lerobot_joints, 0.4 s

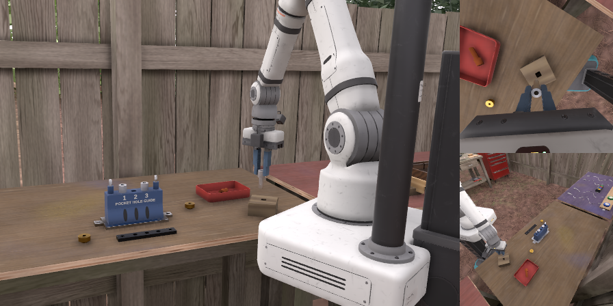R joints 26 24 126 0 30 -123, 433 -185 128, 0 0 -100, -99 -12 0, 19. Torso joints 554. Base. Camera -349 886 469, 63 -75 -21, -76 -65 3
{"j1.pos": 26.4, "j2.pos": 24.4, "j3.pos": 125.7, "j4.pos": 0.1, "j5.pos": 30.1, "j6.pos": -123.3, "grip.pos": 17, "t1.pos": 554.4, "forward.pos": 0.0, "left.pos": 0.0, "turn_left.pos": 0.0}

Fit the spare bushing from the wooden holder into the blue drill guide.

{"j1.pos": 16.3, "j2.pos": 19.3, "j3.pos": 120.2, "j4.pos": 0.3, "j5.pos": 41.0, "j6.pos": -105.5, "grip.pos": 8, "t1.pos": 554.3, "forward.pos": 0.0, "left.pos": 0.0, "turn_left.pos": 0.0}
